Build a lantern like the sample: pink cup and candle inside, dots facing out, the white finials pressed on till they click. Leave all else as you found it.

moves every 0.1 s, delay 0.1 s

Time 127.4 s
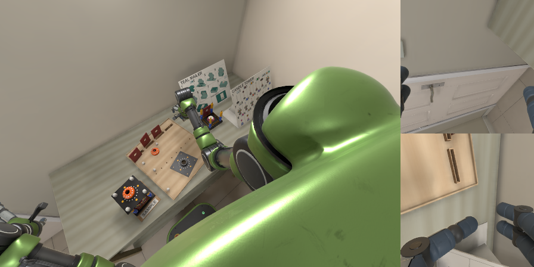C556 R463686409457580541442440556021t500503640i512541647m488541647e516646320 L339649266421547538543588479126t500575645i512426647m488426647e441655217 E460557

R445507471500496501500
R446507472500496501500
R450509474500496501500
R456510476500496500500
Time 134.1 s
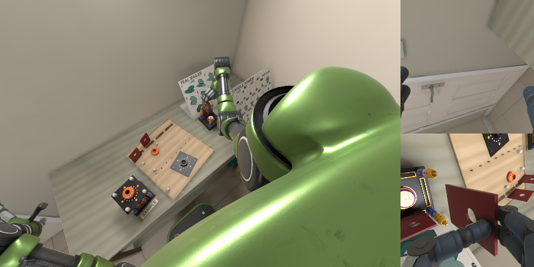C556 R513668423453580463437440451000t500515630i512527648m488526648e532627350 L339649266421547539543588479126t500575645i512426647m488426647e440655217 E460557

R501547499
R500554498
R500553498
R500543498
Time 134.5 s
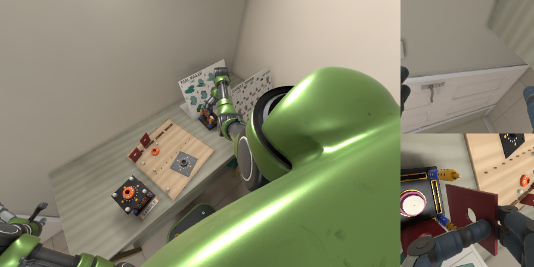C556 R514685424454580462437441450000t500515630i512527648m488526648e532628349 L339649266421547539543588479126t500575645i512426647m488426647e441655217 E460557

R500531499
R500516499
hold
hold
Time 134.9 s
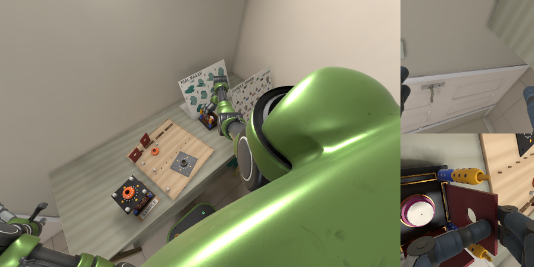C556 R514695424454580463437441450000t500515630i512527648m488526648e532627350 L339649266421547538543588479126t500575645i512426647m488426647e441655217 E460557

hold
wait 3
R499498498
hold
hold
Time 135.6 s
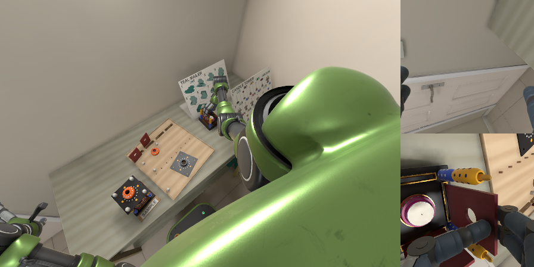C556 R514696424454581463437441450000t500515630i512527648m488526648e532627350 L339649266421547538543588479126t500575645i512426647m488426647e441655217 E460557

hold
R499501499500500501500
R499503499
R499505499499501501500
R500505499
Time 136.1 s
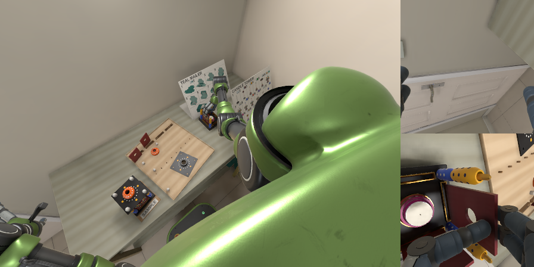C556 R514696424453580463437440450000t500515630i512527648m488526648e532627350 L339649266421547538543588479126t500575645i512426647m488426647e441655217 E460557

R500505499
R500506499
R500507499
R500508499
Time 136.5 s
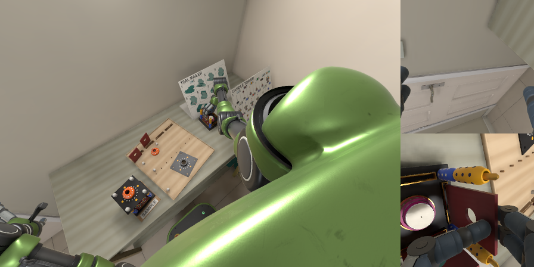C556 R513698424453580463437440451000t500515630i512527648m488526648e532626351 L339649266421547538543588479126t500575645i512426647m488426647e441655217 E460557

R500506499
hold
hold
hold
